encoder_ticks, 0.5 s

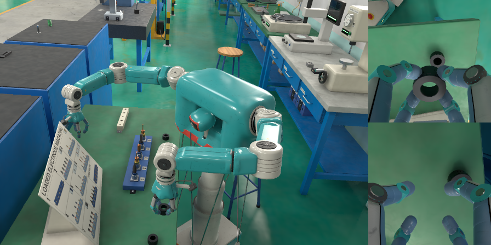R joints 59 71 -57 78 -92 87 -60, 507 -468 76, 0 1 -100, -21 -98 -1, 50, tips 0 -32 123, 31 0 123, 0 32 123, -32 0 123. L joints 91 57 -83 89 -79 83 140, 513 240 154, 0 -1 -100, 0 100 -1, 29, tips 0 21 123, 21 0 122, 0 -22 123, -21 0 123. Torso joints 452. Base. Camera 988 825 936, -58 -63 -51, -76 64 7
2720,2856,1404,2934,998,3034,1368,50,0,-32,123,31,0,123,0,32,123,-32,0,123,3086,2695,1102,3062,1152,2996,3642,29,0,21,123,21,0,122,0,-22,123,-21,0,123,452,0,0,2048

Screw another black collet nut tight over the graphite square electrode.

2718,2859,1405,2936,998,3033,1368,50,0,-32,123,32,0,123,0,32,123,-32,0,122,3087,2693,1102,3062,1152,2996,3644,14,-1,2,113,-2,0,109,-7,5,108,7,0,107,452,-1,-2,2066
